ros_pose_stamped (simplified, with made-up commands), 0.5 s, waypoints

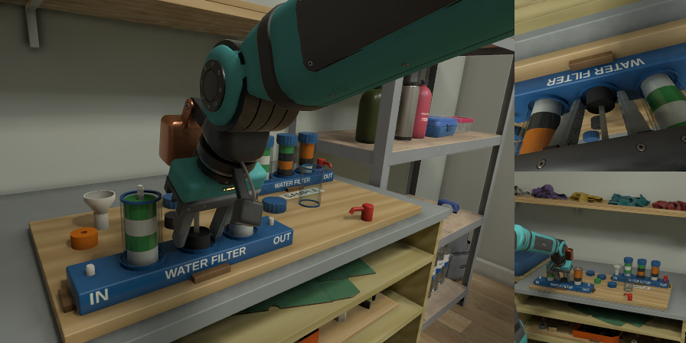R 507 -58 67, 48 -5 -88, 9 100 0, 47. Camera 144 185 267, 70 -67 -25, -68 -73 5
pose: {position: {x: 0.5066, y: -0.0584, z: 0.0665}, orientation: {x: 0.045, y: 0.968, z: -0.014, w: 0.246}}
gripper: {position: 0.0468}

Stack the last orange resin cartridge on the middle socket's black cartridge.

pose: {position: {x: 0.5086, y: -0.0575, z: 0.1176}, orientation: {x: 0.045, y: 0.968, z: -0.013, w: 0.247}}
